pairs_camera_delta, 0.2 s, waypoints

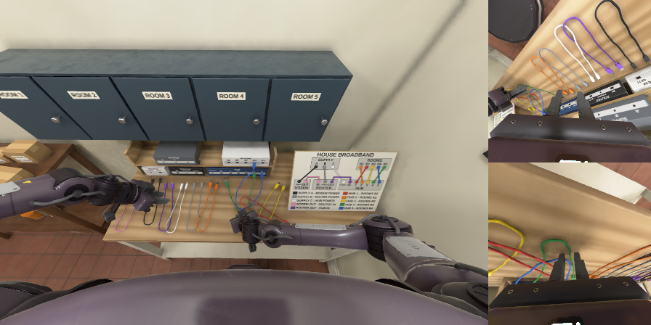R -18 247 751, -22 8 97, -93 29 -23, 17. L -316 138 633, 33 29 90, -70 -57 44, 28. Base. Head 0 52. Camera 769, 0 -61 -79

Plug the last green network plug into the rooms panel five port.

R: position x=+0 y=-32 z=-25 rotation rx=+0.2 ry=+0.0 rz=+0.5 grip=+11 | L: position x=+1 y=+0 z=+0 rotation rx=-0.2 ry=-0.5 rz=-0.4 | base forward=+0 left=+0 turn_left=+0.0 | head pan=+0.5 tilt=+0.2
